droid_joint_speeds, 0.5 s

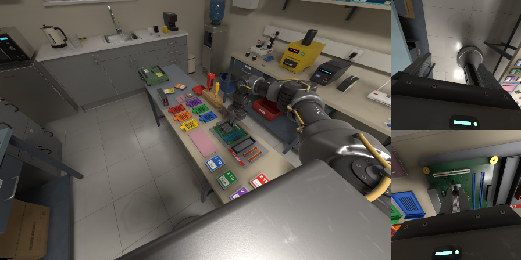R joints 75 46 -91 59 -75 -3 -1, 567 -486 69, 0 0 -100, -97 -24 0, 15. L joints -30 139 34 102 -73 39 135, 478 416 438, 0 0 -100, 0 -100 0, 110. Torso joints 868. Base. Camera 121 -30 699, 59 -25 -77, -39 -92 0

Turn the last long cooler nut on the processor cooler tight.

[-0.04, 0.00, 0.08, -0.02, -0.02, -0.04, 2.06, 0.92, 0.00, 0.00, 0.00, 0.00, 0.00, -0.01, 0.00, 0.00, 0.002, 0.000, 0.000, 0.000]
